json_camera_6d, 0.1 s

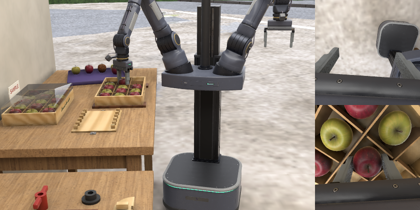R -181 -120 2087, 2 95 31, -70 -21 69, 53. L 593 -296 1924, 3 95 31, -96 -6 26, 110. Base. Camera 578, -3 -95 -31
{"right": {"position": [-0.181, -0.120, 2.087], "rotation": [-0.718, 0.229, -0.657, -0.695, -0.207, 0.688], "gripper": 0.053}, "left": {"position": [0.593, -0.296, 1.924], "rotation": [-0.261, 0.306, -0.916, -0.965, -0.056, 0.256], "gripper": 0.110}, "base": [0.000, 0.000, 0.000]}

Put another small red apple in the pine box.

{"right": {"position": [-0.181, -0.115, 2.089], "rotation": [-0.718, 0.229, -0.657, -0.696, -0.207, 0.688], "gripper": 0.047}, "left": {"position": [0.594, -0.296, 1.924], "rotation": [-0.261, 0.306, -0.916, -0.965, -0.056, 0.256], "gripper": 0.110}, "base": [0.000, 0.000, -0.001]}
